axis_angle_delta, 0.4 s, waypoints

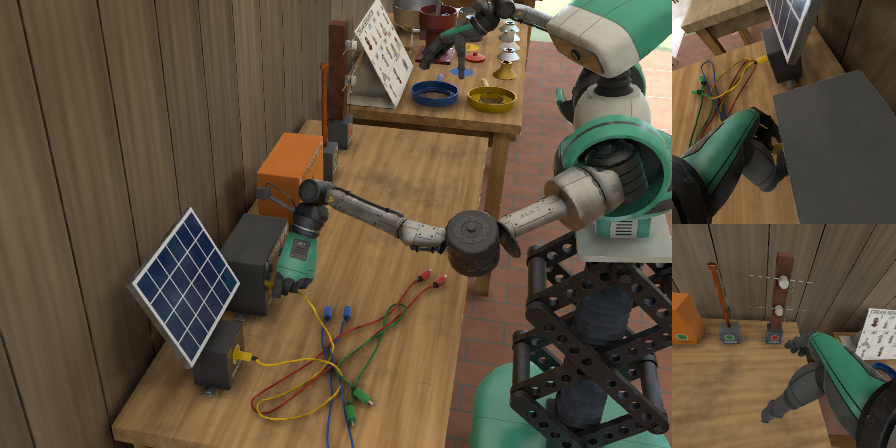R 422 -402 1085, 19 39 -90, 91 -42 1, 96, tips 15 -12 123, 21 106 124, 4 106 125, -13 107 122, -28 104 102. L 668 331 862, 36 -18 -92, 13 -96 24, 1, tips 13 -36 106, 18 -58 109, 6 -45 63, -10 -43 56, -22 -42 51. Base. Camera 279 1527 1807, 18 -83 -53, -98 -22 0

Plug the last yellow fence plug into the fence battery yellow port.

right position: 0.3 -0.1 -0.2; rotation: 0.22 0.98 -0.01 0.2
left position: 0.0 0.3 0.0; rotation: 0.04 -0.84 -0.54 6.7; gripper: 0.0; thumb: 0.8 -2.3 -1.5; index: 0.6 2.6 -2.0; middle: 0.0 0.0 -0.1; ring: -0.1 0.0 0.0; little: 0.0 0.0 0.0
base: 0.1 0.0 -0.1
